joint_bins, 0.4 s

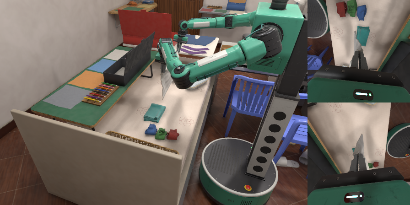R joints 62 50 -68 83 77 -79 -64, 670 -347 466, 10 15 -98, -99 -4 -10, 4. L joints 61 23 -68 87 61 -87 -30, 644 55 469, 11 -14 -98, 99 5 11, 4. Torso joints 751. Base. Camera 149 1324 1150, 33 -75 -57, -91 -41 0

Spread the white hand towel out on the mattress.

129 128 127 128 129 128 128 10 128 128 128 128 128 128 128 10 98 128 128 128
